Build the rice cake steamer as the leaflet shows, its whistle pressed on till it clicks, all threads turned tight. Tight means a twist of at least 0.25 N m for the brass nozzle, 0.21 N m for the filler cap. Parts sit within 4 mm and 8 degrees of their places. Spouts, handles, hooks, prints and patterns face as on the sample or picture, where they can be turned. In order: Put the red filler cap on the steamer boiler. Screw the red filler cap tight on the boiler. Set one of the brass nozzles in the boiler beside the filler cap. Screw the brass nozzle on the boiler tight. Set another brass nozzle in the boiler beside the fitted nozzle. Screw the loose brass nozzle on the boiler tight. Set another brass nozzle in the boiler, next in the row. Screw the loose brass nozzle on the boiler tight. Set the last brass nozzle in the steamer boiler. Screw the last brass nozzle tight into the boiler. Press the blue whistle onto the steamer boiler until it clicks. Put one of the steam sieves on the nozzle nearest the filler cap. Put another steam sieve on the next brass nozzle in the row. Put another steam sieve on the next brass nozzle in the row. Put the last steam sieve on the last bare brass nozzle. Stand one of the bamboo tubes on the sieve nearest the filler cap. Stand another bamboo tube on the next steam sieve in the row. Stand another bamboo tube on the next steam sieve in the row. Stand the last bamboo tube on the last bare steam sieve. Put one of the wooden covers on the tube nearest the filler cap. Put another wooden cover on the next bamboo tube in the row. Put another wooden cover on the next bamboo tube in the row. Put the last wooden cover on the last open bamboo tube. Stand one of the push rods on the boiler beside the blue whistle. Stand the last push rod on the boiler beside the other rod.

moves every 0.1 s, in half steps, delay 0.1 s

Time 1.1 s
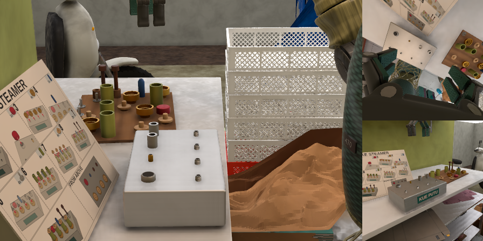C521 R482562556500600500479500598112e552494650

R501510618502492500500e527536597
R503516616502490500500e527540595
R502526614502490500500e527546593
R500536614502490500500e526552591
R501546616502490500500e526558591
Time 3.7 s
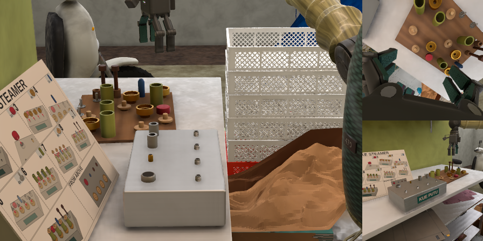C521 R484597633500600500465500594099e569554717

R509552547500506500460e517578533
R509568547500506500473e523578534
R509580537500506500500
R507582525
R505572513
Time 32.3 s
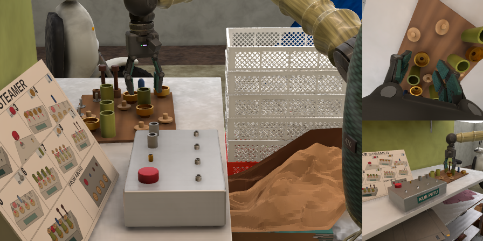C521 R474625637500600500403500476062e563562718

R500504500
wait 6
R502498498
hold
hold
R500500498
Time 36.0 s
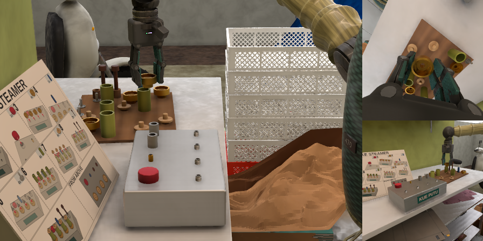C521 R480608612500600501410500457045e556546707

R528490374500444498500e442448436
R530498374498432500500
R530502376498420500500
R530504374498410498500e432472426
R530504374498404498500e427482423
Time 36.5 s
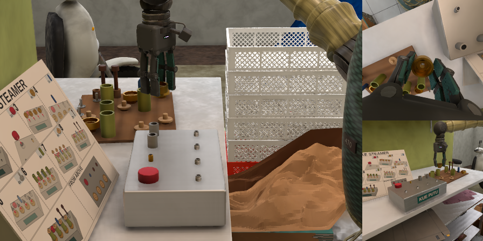C521 R487608582500600501452501412045e539533688

R528506374498400498500e427488419
R528506376498400498500e428492414
R528508376498402498500e429496408
R530510374498406498500e430500404
R528510376498416498500e433502399
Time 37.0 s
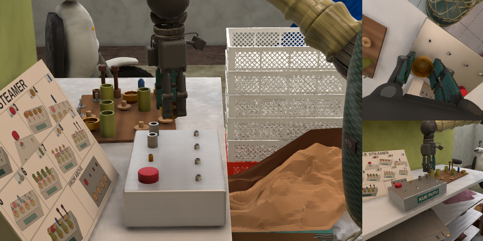C521 R494610548500600501540501408045e520530663

R528510376498426500500e438504394
R528510374498438500500e446504391
R528510376498448498500e453504387
R527508380498460498500e461502387
R524508387498472500500e468502392
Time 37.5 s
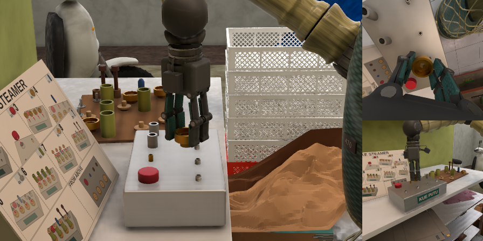C521 R502612515500600501581500442045e506530632

R519506411498482500500e479502414
R513504440498490500500e489502443
R506502470
R502502489
hold
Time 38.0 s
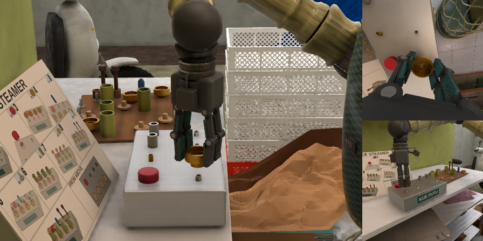C521 R505613501500600500586500449045e503530618

hold
hold
hold
R500500500
R500502500
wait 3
R500510502
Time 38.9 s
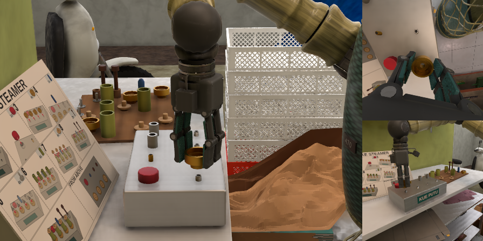C521 R505613501500600500586500449045e503530618

R503520504
R503522504500498500500
R502516502
R500510500
R500508498
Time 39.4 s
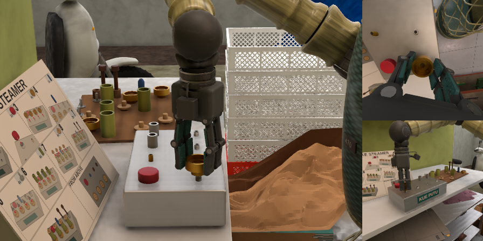C521 R506618502500600500587500450045e502532618

R500508500
R502508500
R500508500
R500506500
hold
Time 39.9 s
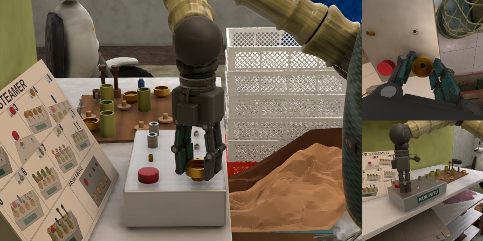C521 R506620502500600500587500450045e502532618

hold
R500502500500528500500e504494497
R500502500500558500500
R500502500500584500500
R500502500500600500500e532450485
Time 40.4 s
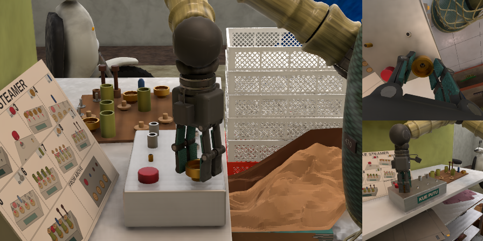C521 R506620502500600500562500422045e505527616

R500502500500610500490
R500502500500612500500e542444477
R500502500500614502500
R500502502500616502500e551440467
R500504502502616502500
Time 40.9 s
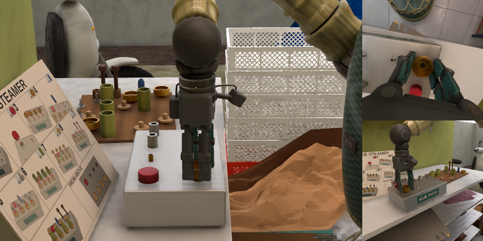C521 R506620501500600499453500412045e516512610

R500504502502616500500
R502504502502618502500
R502504502502616502500e571440445
R502504502502616500500
R500504502502618500500
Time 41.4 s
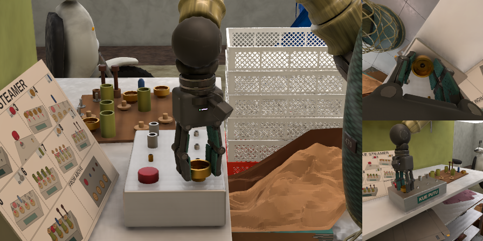C521 R505620501500600499401500490045e534496598

R502504502504618499500
R502504502504618499500
R502504502504618499500e581466425
R502504502502616500500
R503504504502616500500
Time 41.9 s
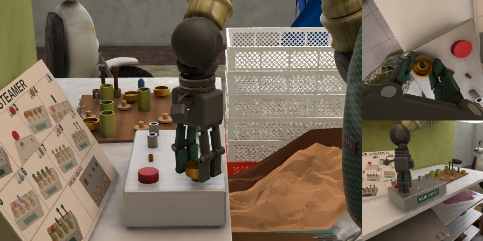C521 R505620501500600499446501584045e556485579

R503504504502616500500
R502504502504616499500
R500504502504616499500e577500413
R500502502502610500500e553502440
R500502502504596501500e521502473
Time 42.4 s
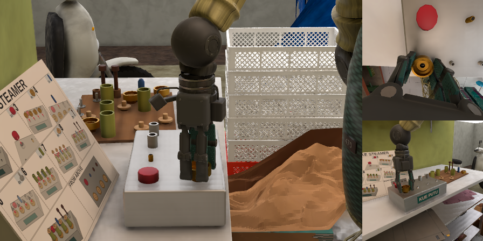C521 R505620501500600499548501588045e574483560

R500502502504584499500e509502486
R500502502502560500500e502502491
R500502502502538500510e496500499
R500502502502518498507
hold
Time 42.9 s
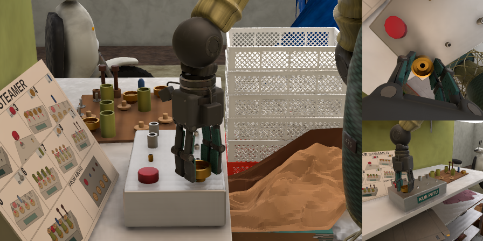C521 R505620502500600499584500554052e575483559

hold
R502500500502490500500e490500512
R502500500500468500500e451500553
R500500500500440500500e417502586
R498500502500412500500e408510592
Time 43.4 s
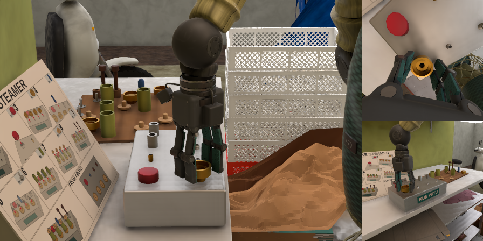C521 R506620502500600500569500572052e565483569

R500500500500394500500
R502500498500388498500
R502500498500388498500e417530574
R500500500500388498500
R500500500498388500500
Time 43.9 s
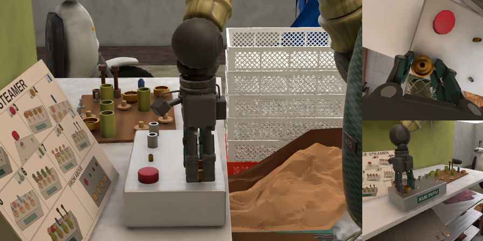C521 R506620502500600500474500596052e543490589

R502500498498386500500e422548567
R502500500500386500500
R498500500500386498500e425558556
R500500500500388498500e431562551
R500500500500388500500
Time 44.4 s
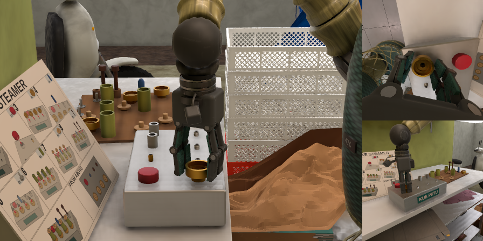C521 R506620502500600500403500524052e524504605

R500502500500386500500e438562539
R502500498500388500500
R500500498500386500500e447564531
R502500500500388500500
R502500500500386498500e454564524
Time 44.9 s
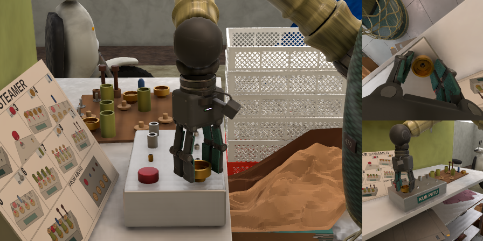C521 R506620502500600500432500426052e509521614

R500500500500390498500
R500502498500400500500
R500502500500426500500
R502500500500456500485e496508503
R500500500500480500500
